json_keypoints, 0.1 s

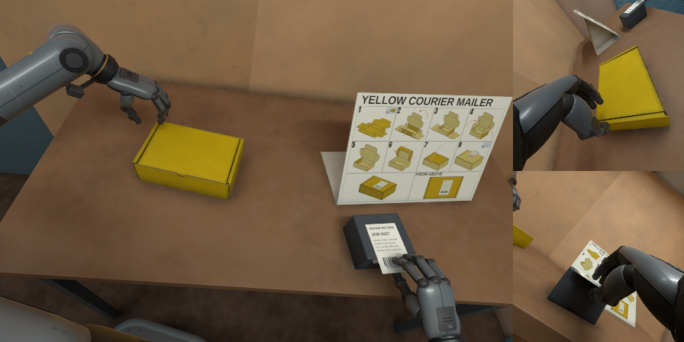R 405 -529 79, 78 29 -55, 52 19 83, 18, tips 17 28 124, 25 63 125, 6 62 125, -14 61 121. L 589 131 130, 3 -4 -100, -45 89 -5, 38, tips 17 -20 123, 26 -74 125, 6 -75 124, -15 -75 121. Base. Camera 124 -216 654, 60 7 -80, 25 -96 11
{"right": {"points": [311.3, -564.1, 145.8, 395.0, -532.9, 63.5, 414.7, -525.6, 95.0], "thumb": [17.0, 28.2, 124.0], "index": [24.9, 62.6, 124.8], "middle": [5.6, 62.5, 124.8], "ring": [-13.8, 60.6, 120.9]}, "left": {"points": [585.3, 135.0, 249.6, 575.8, 156.6, 128.4, 602.2, 104.7, 131.1], "thumb": [16.7, -19.5, 123.2], "index": [26.0, -73.9, 124.7], "middle": [5.6, -74.6, 124.4], "ring": [-15.1, -75.1, 121.0]}, "base": [0.0, 0.0, 0.000]}

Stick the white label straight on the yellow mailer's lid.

{"right": {"points": [311.3, -563.3, 145.7, 397.6, -531.1, 67.6, 412.1, -525.7, 90.6], "thumb": [17.0, 34.2, 124.0], "index": [23.9, 57.1, 124.8], "middle": [5.6, 57.5, 124.8], "ring": [-12.9, 55.6, 121.2]}, "left": {"points": [585.3, 135.0, 249.6, 575.9, 156.6, 128.4, 602.2, 104.8, 131.1], "thumb": [16.8, -19.3, 123.1], "index": [25.9, -74.0, 124.6], "middle": [5.6, -74.1, 124.2], "ring": [-15.5, -75.6, 121.0]}}
